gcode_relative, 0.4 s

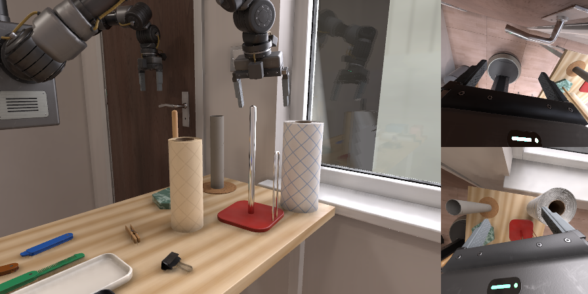R 471 -648 275, 37 10 -92, 37 -93 4, 108. L 532 -49 316, 0 0 -100, 0 -100 0, 110. Camera -158 -1075 302, 72 66 -19, 68 -74 0

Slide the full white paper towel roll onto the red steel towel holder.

T1 G91 G1 X1.1 Y-78.9 Z-13.3 A5.6 B-9.7 C-5.4 S107.9
